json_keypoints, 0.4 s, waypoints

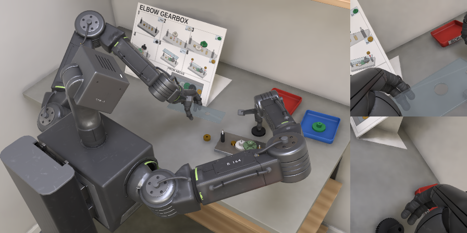R 590 -157 900, 0 0 -100, 82 57 -1, 27, tips 12 20 105, 20 59 105, 6 59 105, -9 33 54, -18 32 49. L 460 20 953, 6 -22 -97, -97 -26 0, 36, tips 13 -11 104, 20 -64 105, 5 -56 105, -9 -36 47, -18 -35 43. Base. Camera -303 -671 1909, 51 52 -69, 66 -75 -8
{"right": {"points": [590.6, -156.5, 1020.5, 571.0, -170.4, 900.6, 609.2, -143.7, 900.3], "thumb": [12.4, 19.9, 104.5], "index": [19.8, 59.3, 105.0], "middle": [5.7, 59.0, 105.3], "ring": [-8.5, 33.0, 53.6], "little": [-17.7, 32.1, 48.6]}, "left": {"points": [453.2, 46.9, 1069.6, 433.0, 13.2, 952.8, 487.0, 27.6, 952.7], "thumb": [12.7, -11.2, 104.3], "index": [20.0, -63.8, 104.7], "middle": [5.2, -55.5, 104.9], "ring": [-8.9, -35.7, 47.3], "little": [-18.3, -35.0, 43.1]}, "base": [0.0, 0.0, 0.000]}

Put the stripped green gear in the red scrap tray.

{"right": {"points": [525.1, -173.5, 1055.5, 506.3, -187.5, 935.5, 544.3, -160.9, 935.4], "thumb": [12.6, 19.8, 104.5], "index": [19.6, 58.6, 105.0], "middle": [5.6, 59.0, 105.3], "ring": [-8.6, 33.3, 53.6], "little": [-17.3, 32.1, 48.8]}, "left": {"points": [452.5, 45.7, 1069.6, 440.1, 14.2, 952.6, 480.2, 25.0, 952.8], "thumb": [13.7, -22.9, 103.3], "index": [19.0, -58.0, 104.7], "middle": [5.4, -49.6, 103.2], "ring": [-8.1, -34.9, 47.9], "little": [-17.7, -34.1, 43.0]}, "base": [0.2, 0.0, 0.000]}
